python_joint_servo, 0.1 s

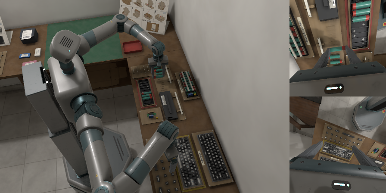R joints 44 100 -27 124 -74 100 -151, 356 -531 1050, 0 0 -100, 0 100 0, 128. L joints 85 30 -92 100 -96 86 -31, 605 119 860, 1 0 -100, -98 20 -1, 64. Torso joints 666. Base. Camera 120 -959 2191, 20 57 -80, 93 -37 -4
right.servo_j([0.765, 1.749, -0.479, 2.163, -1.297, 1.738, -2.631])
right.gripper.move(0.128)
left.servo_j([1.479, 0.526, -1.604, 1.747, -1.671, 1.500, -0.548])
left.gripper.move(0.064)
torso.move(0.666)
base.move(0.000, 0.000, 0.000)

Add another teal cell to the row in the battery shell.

right.servo_j([0.765, 1.748, -0.479, 2.163, -1.298, 1.739, -2.631])
left.servo_j([1.476, 0.512, -1.603, 1.907, -1.678, 1.520, -0.375])
left.gripper.move(0.052)
